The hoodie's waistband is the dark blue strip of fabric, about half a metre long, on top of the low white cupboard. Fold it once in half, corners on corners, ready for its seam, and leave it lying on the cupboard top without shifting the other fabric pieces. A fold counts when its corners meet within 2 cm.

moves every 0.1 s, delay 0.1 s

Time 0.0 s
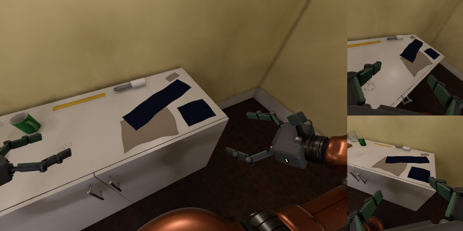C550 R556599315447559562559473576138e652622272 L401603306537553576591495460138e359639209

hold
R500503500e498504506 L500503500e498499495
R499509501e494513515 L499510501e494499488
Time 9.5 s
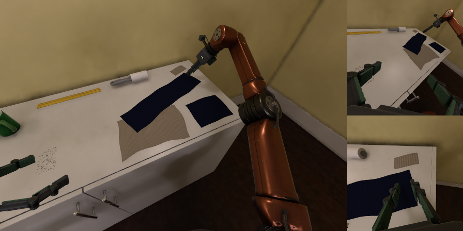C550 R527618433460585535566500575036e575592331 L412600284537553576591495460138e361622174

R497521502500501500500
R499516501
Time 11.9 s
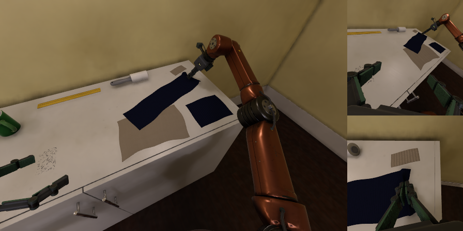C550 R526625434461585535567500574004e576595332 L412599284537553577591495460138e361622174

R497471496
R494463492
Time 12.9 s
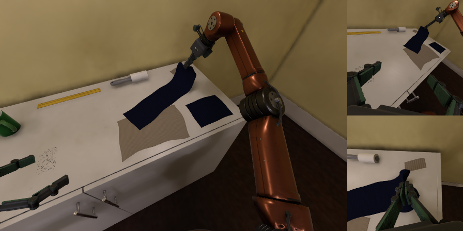C550 R519602426462585535567500574003e573583330 L412599284537553576591495460138e361622174

hold
R500499499
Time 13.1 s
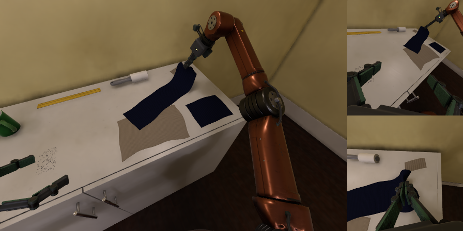C550 R519602426462585535567500574003e573583329 L412599284537553576591495460138e361622174

hold
hold
hold
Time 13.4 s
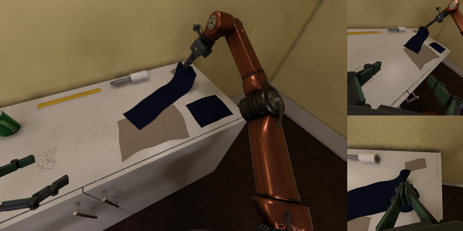C550 R519602426461585535567500574003e573583329 L412599284537553576591495460138e361622174

hold
R492487491
R483475481
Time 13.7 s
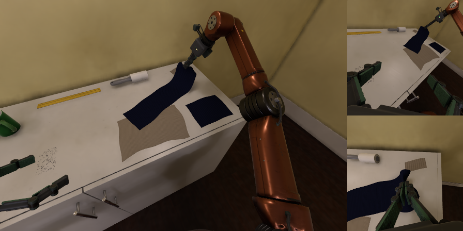C550 R519602425461585535567500574003e573583329 L412599284537553576591495460138e361622174

R471466468501499498500
R464468460502500497500
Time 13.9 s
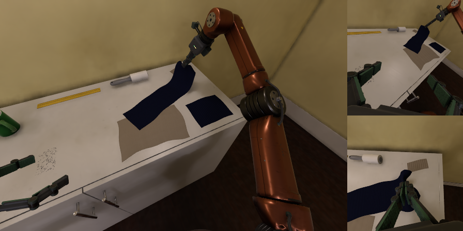C550 R514596421462585535567499574003e574580329 L412599284537553576591495460138e361622174

R458478455503500495500
R455487452503500495500
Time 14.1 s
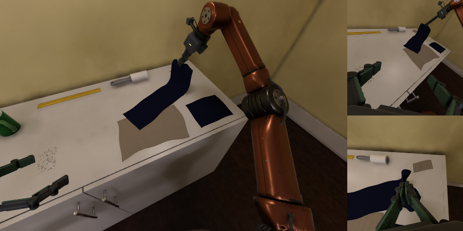C550 R507592414464586537567496574003e575579328 L412599284537553576591495460138e361622174

R454497450503500494500
R453505449503500493500
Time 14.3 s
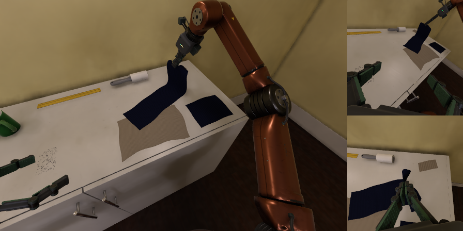C550 R500590405467586539567492574003e575578328 L412600284537553576591495460138e361622174

R454513450504500493500
R454519451504500492500
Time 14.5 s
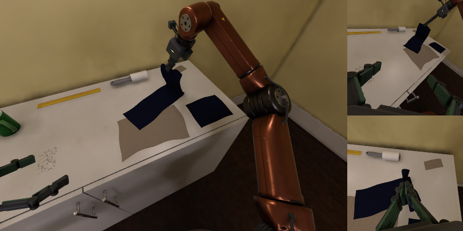C550 R492592397471586541567487573003e574578328 L412599284537553576591495460138e361622174

R456523452504500492500
R457526453504500492500
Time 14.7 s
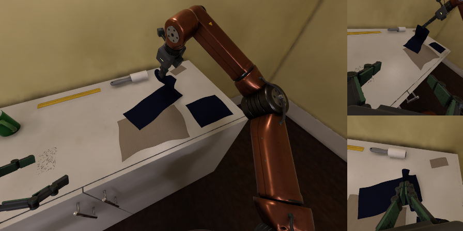C550 R484596389475586544566482573003e571578328 L412599284537553576591495460138e361622174

R458530454504500493500
R459533455503500494500
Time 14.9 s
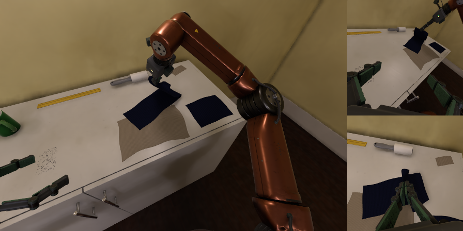C550 R477601381479586546565477572003e567578329 L412599284537553576591495460138e361622174

R460536456503500494500
R462537458502500495500
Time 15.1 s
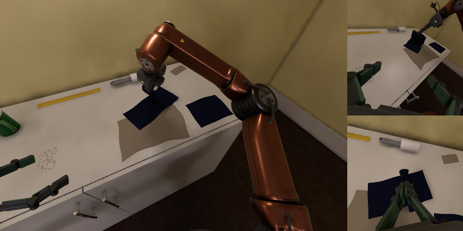C550 R470607374482586548565473571003e562579329 L412599284537553576591495460138e361622174

R465537461502500496500
R469534465501500497500
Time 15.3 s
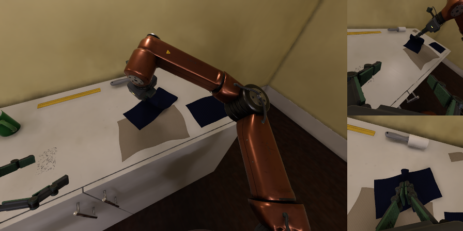C550 R464613367485586549564471571003e557581329 L412600284537553576591495460138e361622174

R475529471
R482522479
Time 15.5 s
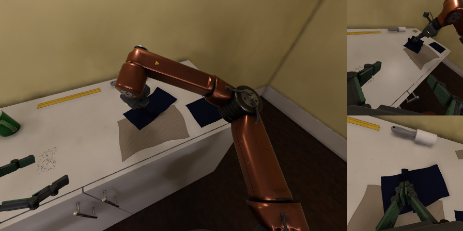C550 R459618362486585550564469571003e553582329 L412599284537553576591495460138e361622174

R489513487
hold
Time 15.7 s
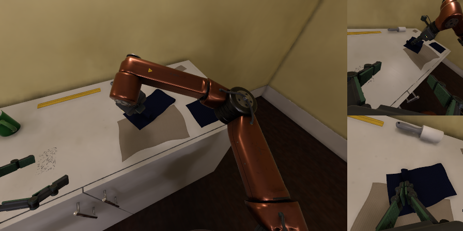C550 R457621359486585550564469571003e551583330 L412599284537553576591495460138e361622174

R499502498
hold
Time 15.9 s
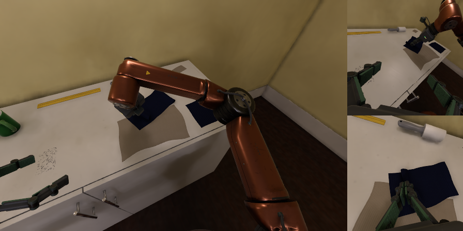C550 R456622358486586550564469571003e550584330 L412599284537553576591495460138e361622174

hold
hold
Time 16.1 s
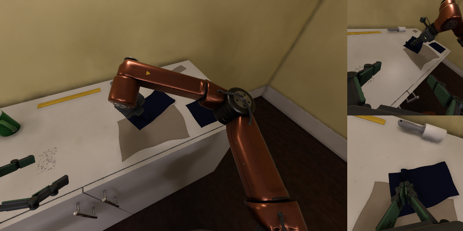C550 R456622358486586550563469571003e550584330 L412599284537553576591495460138e361622174

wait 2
R498500497
R495500494
R493501492
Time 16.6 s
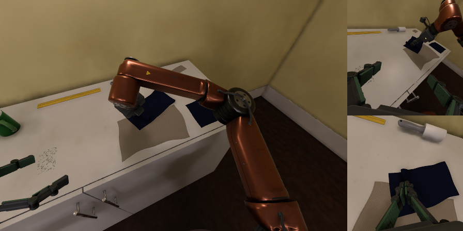C550 R456622358486586550564470571003e550584329 L412599284537553576591495460138e361622174

R493500491500500500510
R494500492496500503500
